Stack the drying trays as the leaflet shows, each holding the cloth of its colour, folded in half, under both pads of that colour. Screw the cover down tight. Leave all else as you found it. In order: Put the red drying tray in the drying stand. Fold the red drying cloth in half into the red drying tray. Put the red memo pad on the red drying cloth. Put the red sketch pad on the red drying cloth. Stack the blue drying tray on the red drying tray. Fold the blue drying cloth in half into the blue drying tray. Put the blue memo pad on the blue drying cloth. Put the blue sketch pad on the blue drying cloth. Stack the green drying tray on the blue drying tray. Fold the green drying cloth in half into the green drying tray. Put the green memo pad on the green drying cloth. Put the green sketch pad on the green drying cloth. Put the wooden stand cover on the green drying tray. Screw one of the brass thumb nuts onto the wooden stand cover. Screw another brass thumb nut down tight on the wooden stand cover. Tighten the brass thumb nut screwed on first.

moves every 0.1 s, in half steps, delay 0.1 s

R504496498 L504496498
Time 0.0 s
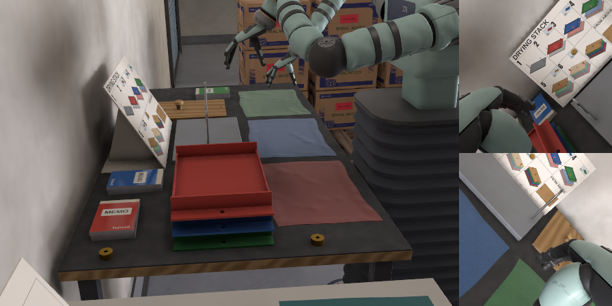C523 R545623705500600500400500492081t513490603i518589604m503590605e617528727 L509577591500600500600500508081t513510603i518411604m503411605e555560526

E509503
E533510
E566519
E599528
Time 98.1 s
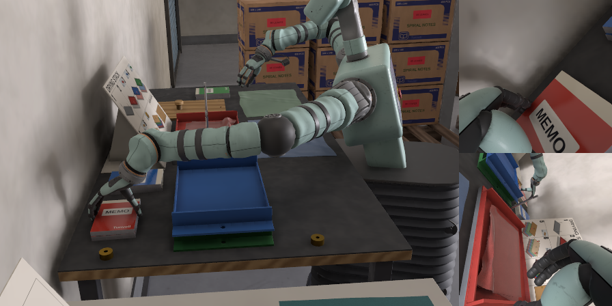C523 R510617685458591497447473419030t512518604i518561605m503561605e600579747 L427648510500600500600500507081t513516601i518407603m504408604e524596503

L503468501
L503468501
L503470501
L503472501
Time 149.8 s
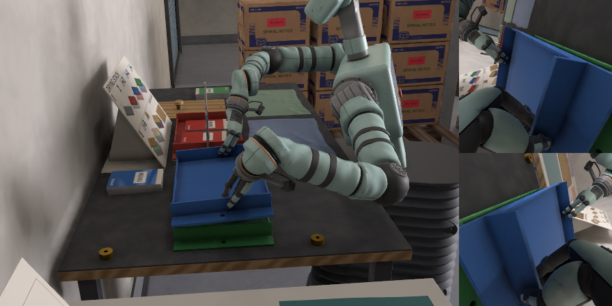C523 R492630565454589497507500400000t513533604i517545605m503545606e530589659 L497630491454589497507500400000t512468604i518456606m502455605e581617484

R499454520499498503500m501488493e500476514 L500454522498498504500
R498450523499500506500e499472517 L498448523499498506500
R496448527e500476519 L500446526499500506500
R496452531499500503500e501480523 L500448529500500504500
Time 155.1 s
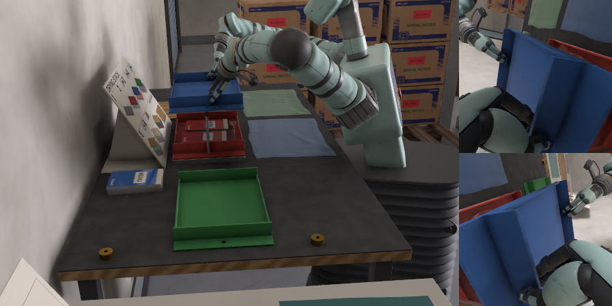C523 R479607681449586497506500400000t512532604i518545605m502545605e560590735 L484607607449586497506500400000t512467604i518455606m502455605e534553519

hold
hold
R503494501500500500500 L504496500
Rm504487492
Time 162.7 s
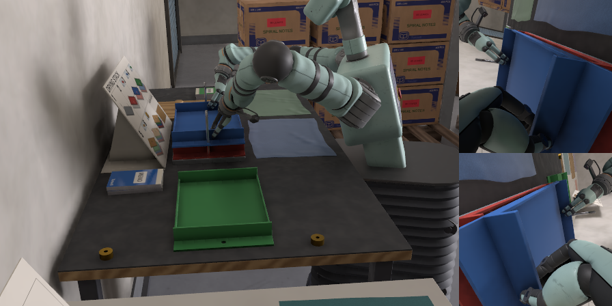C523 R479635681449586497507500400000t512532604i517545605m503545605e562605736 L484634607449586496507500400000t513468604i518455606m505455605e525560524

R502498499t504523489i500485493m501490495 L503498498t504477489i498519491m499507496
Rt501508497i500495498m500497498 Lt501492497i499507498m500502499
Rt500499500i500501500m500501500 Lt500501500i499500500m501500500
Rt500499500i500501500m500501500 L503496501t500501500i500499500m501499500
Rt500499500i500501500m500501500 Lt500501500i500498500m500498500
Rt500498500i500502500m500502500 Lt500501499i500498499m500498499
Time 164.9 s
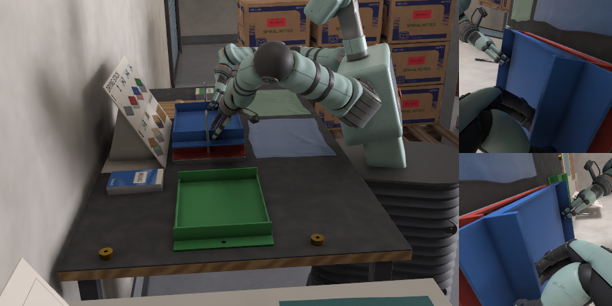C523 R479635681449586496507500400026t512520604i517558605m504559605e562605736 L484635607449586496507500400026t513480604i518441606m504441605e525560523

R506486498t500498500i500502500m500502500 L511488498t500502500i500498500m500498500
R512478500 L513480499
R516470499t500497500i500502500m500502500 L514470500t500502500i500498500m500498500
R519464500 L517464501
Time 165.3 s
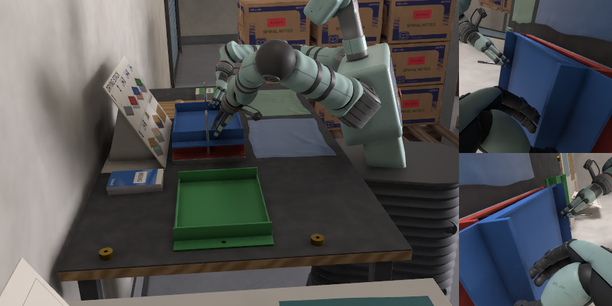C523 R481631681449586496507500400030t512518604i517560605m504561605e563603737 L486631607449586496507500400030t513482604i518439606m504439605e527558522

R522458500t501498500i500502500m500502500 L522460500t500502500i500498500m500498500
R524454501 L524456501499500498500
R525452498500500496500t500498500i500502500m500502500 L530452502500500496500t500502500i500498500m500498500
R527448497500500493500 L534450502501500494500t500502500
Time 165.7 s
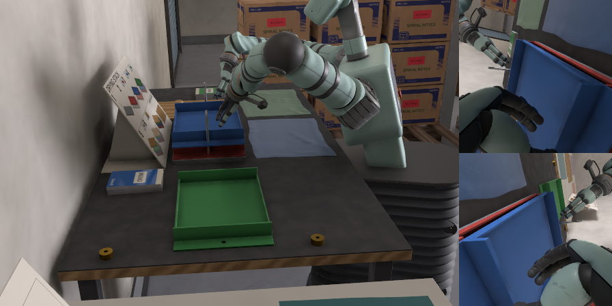C523 R486622681450586496507500400034t513516604i517562605m504563605e566597739 L491622607451587496507499400034t513484604i518437606m504437605e532554520

R528448496502500492500 L537450502500500493500e517492486
R528450496501500490500 L537452502501500490500
R526456495499500491500 L534458502502500492500
R519468497500500493500 L527468502501500494500
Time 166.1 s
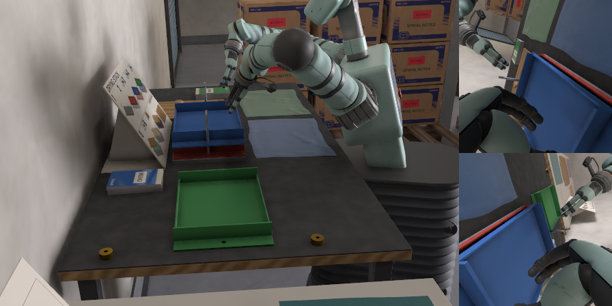C523 R492612680456590497507500400035t513515604i517563605m504563605e567591740 L499612608456590497507500400036t513485604i518437606m504436605e536553517

R513480499 L517480501500500496500
R506488498 L509490499
hold
hold
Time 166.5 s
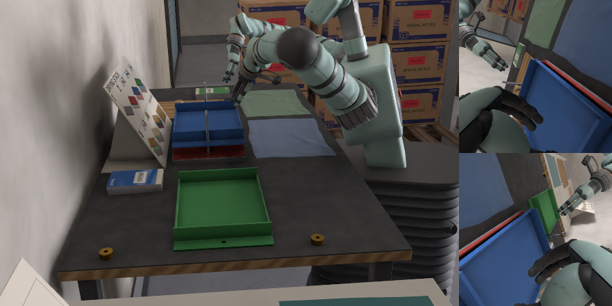C523 R493609680457590497507500400036t513515604i517563605m504563605e567589739 L502610608458591497507500400036t513485604i518437606m504436605e537552517

B499500500
B493496500
L503496501 B483488500
R509494503500500500500 B471480500
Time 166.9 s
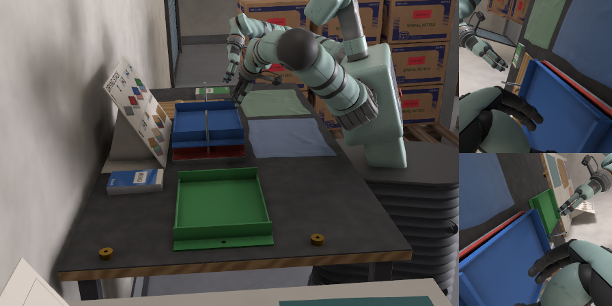C523 R496610680458591497507500400036t513515604i517563605m504563605e571589741 L504610608458591497507500400036t513485604i518437606m504436605e541552518

R516492506 B461474500
B455470500
R506496501 L507496500500500500500 B452469500
B453469500
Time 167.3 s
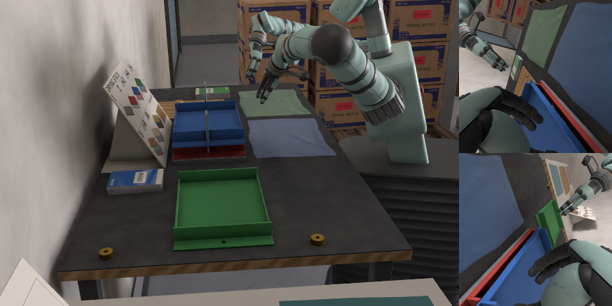C523 R520609688458590497507500400036t513515604i517563605m504563605e593589748 L528609616457590497507500400036t513485604i518437606m504436605e563552525

B458472500
B466477500
B476485500
B488493500
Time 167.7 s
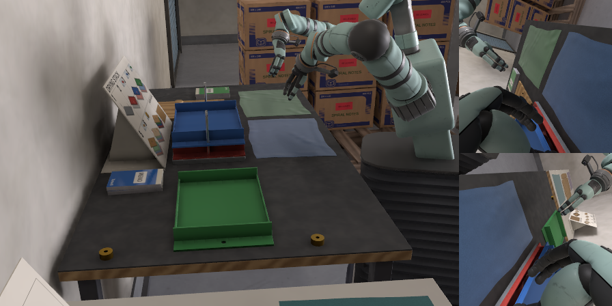C523 R537609695457590497507500400036t513515604i517563605m504563605e610589753 L546609622457590496507499400036t513485604i518437606m504436605e580552531

hold
hold
L499498498
hold
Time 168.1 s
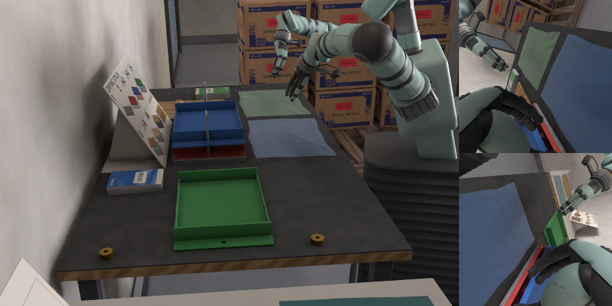C523 R536610694458591497507500400036t513515604i517563605m504563605e611589753 L544610622458591497507500400036t513485604i518437606m504436605e581552531

hold
hold
hold
hold
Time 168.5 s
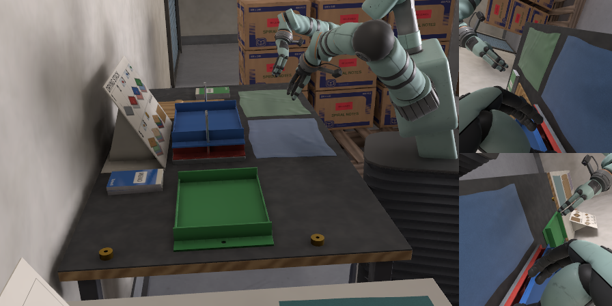C523 R537609694458591497507500400036t513515604i517563605m504563605e611589753 L546609622458591497507500400036t513485604i518437606m504436605e581552531

hold
hold
L502496496
L496492491501496502500
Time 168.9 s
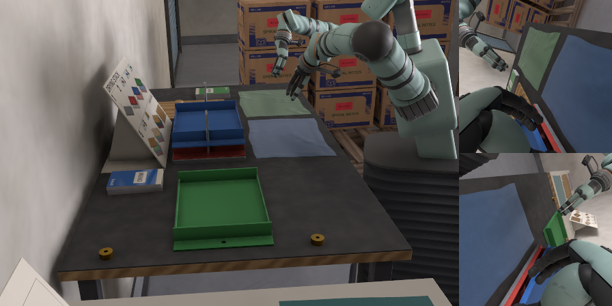C523 R537609694458591497507500400036t513515604i517563605m504563605e611589753 L545609622458591497507500400036t513485604i518437606m504436605e581552530

L487486480504490502500
L478482466506484501500e516506478
L471478455508480502500e524508470
L467472445511476502500e526518462
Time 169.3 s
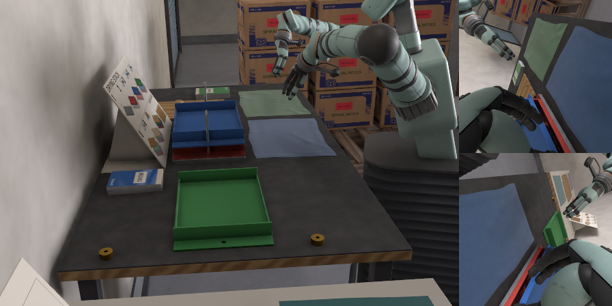C523 R537609694458591497507500400036t513515604i517563605m504563605e611589753 L540606615457590496518504402036t513485604i518437606m504436605e585554525

L467472438514472500500e526528455
L468476435517470496500e523538454
L470482438520472494500e517550453
L475492447524474489500e508564457
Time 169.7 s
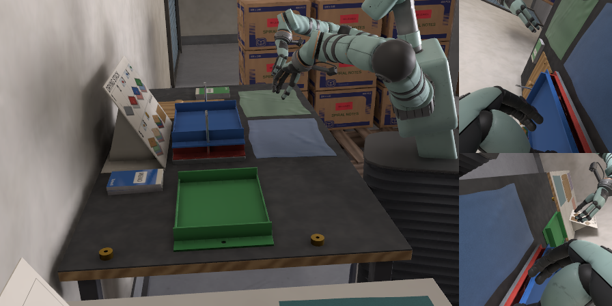C523 R537609694458591497507500400036t513515604i517563605m504563605e611589753 L533602601460592500538516409036t513485604i518437606m504436605e590564513

L481502462526478485500e497570462
L488512484529486482500e481578474
L495518508528494480500e465584487
L506524534524502478500e448578507
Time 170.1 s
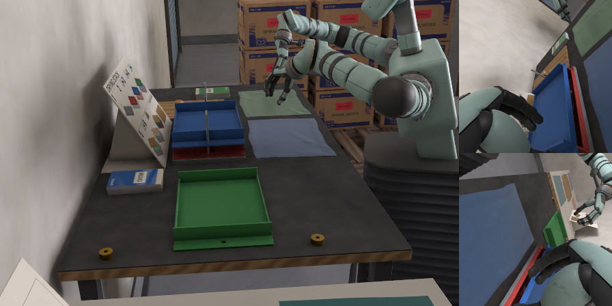C523 R537609694458591497507500400036t513515604i517563605m504563605e611589753 L530605598472595516551529419036t513485604i518437606m504436605e586582507

L515528560520510475500e431574523
L525524584514516477500
L538522599508524478500e408554564
L552518607501528483500e410536574
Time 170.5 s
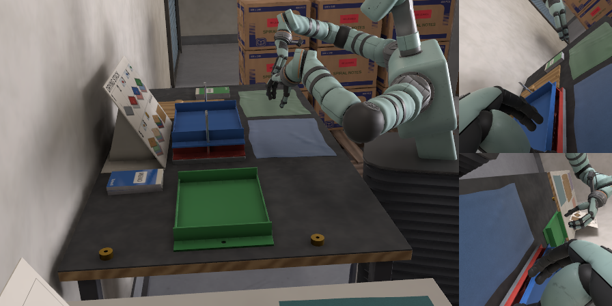C523 R537609694458591497507500400036t513515604i517563605m504563605e611589753 L535611616492596528547529416036t513485604i518437606m504436605e569596516

L566516607494530487500e415514586
L572516601490532492500e422498593
L573514588486532497500e435482594
L571516573481528500500e446474590
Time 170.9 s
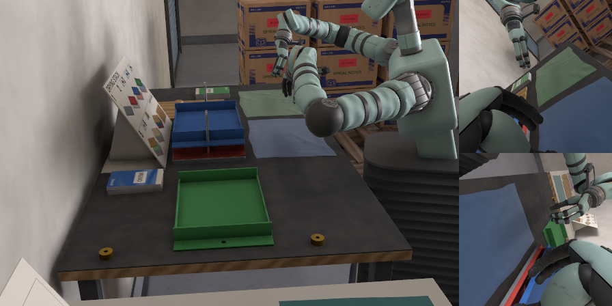C523 R537610694458591497507500400036t513515604i517563605m504563605e611589753 L550616638505598521528519406036t513485604i518437606m504436605e552595535

L566516558480524506500e459468584
L556518543481520507500e471468573
L546514530483516506500e480470561
L536512519487512506500e487476546
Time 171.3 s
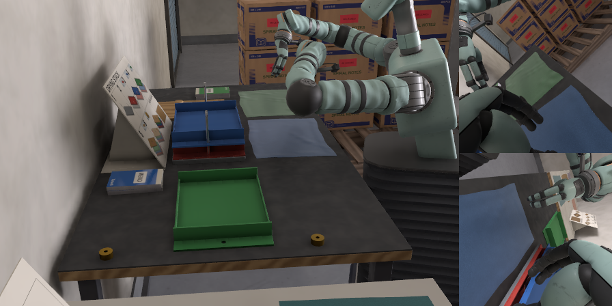C523 R537609694458591497507500400036t513515604i517563605m504563605e611589753 L562620648502600505512504401036t513485604i518437606m504436605e545588552

L525508513492510505500e493484533
L513502506495506503500
hold
L503498498
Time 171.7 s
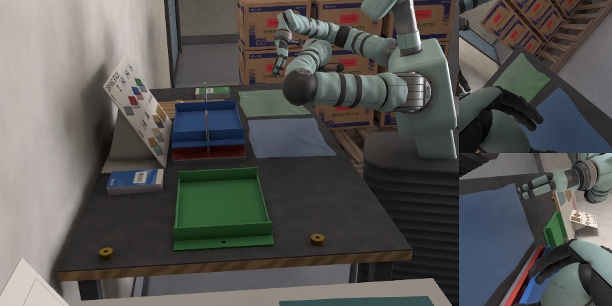C523 R537609694458591497507500400036t513515604i517563605m504563605e611589753 L565622650500600500507500400036t513485604i518437606m504436605e544585556

hold
hold
R498502489501500497500 L502500499
R496506479501500494500i500501500 L502502499
R491512463500500493500 L501506497
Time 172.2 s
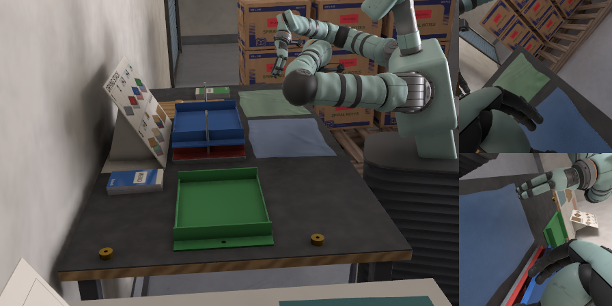C523 R537610692460592497507500400036t513515604i517564605m504563605e609589752 L565622650500600500507500400036t513485604i518437606m504436605e544585556

R484518449500500488500t500499500m500501500 L501510497i500499500
R478524436502500484500 L501512497
R477530427503502482500 L502514499
R477532424501502483500 L503516498500502500500
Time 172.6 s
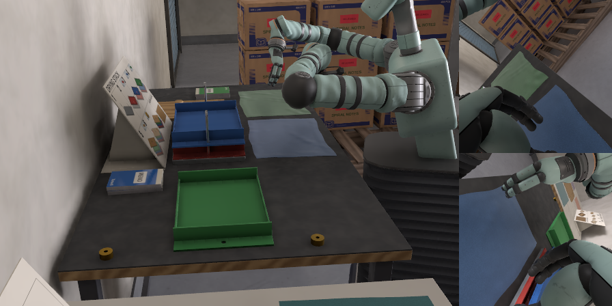C523 R532617679471596498507500400037t512515604i518564605m504564605e598591744 L565625650500600500507500400036t513485604i518436606m504436605e544587556

R476530425501500483500 L503516498t500501500m500499500
R476530425501500483500 L502516499
R476530425501502483500 L502516499
R477530427501502483500 L502516499
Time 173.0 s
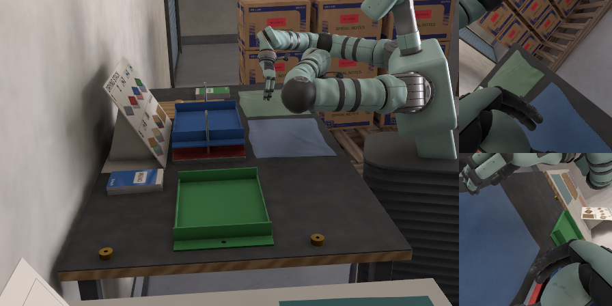C523 R527624662485599499506500400037t512515604i518564605m504564605e585593730 L565630649500600500506500400037t512486604i518436606m504435605e543590556

R478532433501500483500 L502518499
R483536444501500487500e466512436 L502522499
R487540458499502491500 L502528499
R492542472498502494500 L503532501500502500500
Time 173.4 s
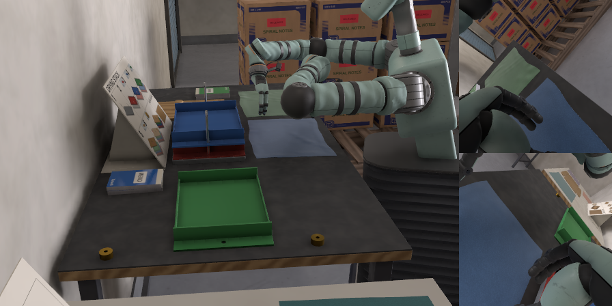C523 R523633650496600500506500400037t512515604i518564605m504564605e578595716 L565635649500600500506500400038t512486604i518436606m504435605e543595556

R495544484501500497500 L503536501
R497546492501500497500 L503540501
R498544494 L503540501
R500540496 L503536501
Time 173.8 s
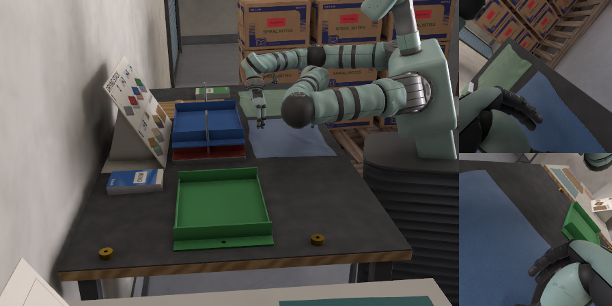C523 R521644647499600500506500400037t512515604i518564605m504564605e577602712 L565645649500600500506500400038t512486604i518436606m504435605e543602556

R501534497500500500500 L503530501
R502524496 L503520501
R503514498500500500500 L503512501
hold
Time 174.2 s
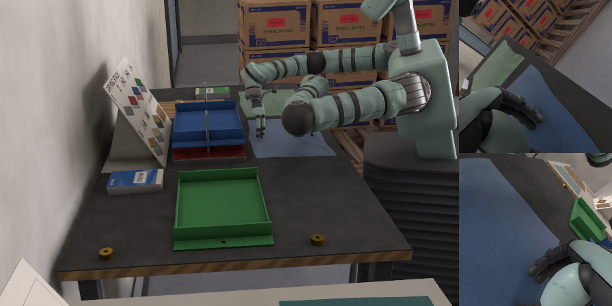C523 R521650646500600500506500400037t512515604i518564605m504564605e577605711 L565650649501600500506500400038t512486604i518436606m504435605e544606556

R503498501
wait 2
R503498501 L502498499
R503500501 L502500499
R503500501 L503500501
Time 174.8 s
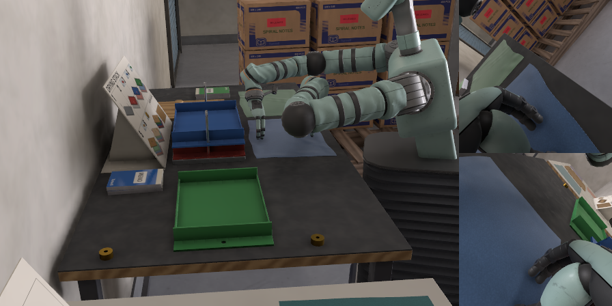C523 R521651646500600500506500400037t512515604i518564605m504564605e577606711 L565651649500600500506500400038t512486604i518436606m504435605e544606555

R503500501 L503500501
R503500501 L503500501
R503500501
R503500501 L503500501
